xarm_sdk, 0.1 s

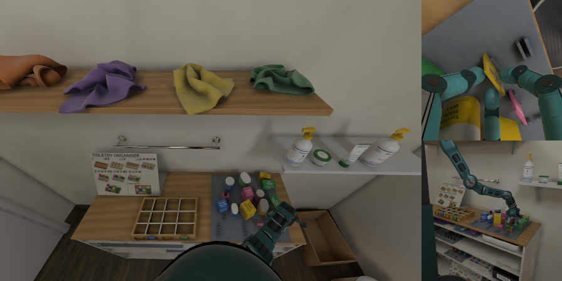R 418 -311 53, -6 10 -99, -60 79 12, 20, tips 0 -18 153, 16 9 152, -16 9 152. Base. Head 8 44. Camera 112 11 943, 71 10 -69, 14 -99 0
arm.set_servo_cartesian([418.3, -310.9, 53.0, 173.3, 1.0, -143.3])
arm.set_gripper_position(116)
arm.move_thumb(0.0, -18.5, 152.8)
arm.move_index(15.9, 9.2, 152.5)
arm.move_middle(-15.9, 9.2, 152.4)
base.move(0.0, 0.0, 0.0)
head.move(8.0, 43.9)

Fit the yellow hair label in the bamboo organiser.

arm.set_servo_cartesian([418.3, -310.8, 53.1, 173.4, 1.0, -143.3])
arm.set_gripper_position(97)
arm.move_thumb(0.0, -14.5, 152.8)
arm.move_index(13.9, 8.2, 152.5)
arm.move_middle(-13.9, 8.2, 152.4)
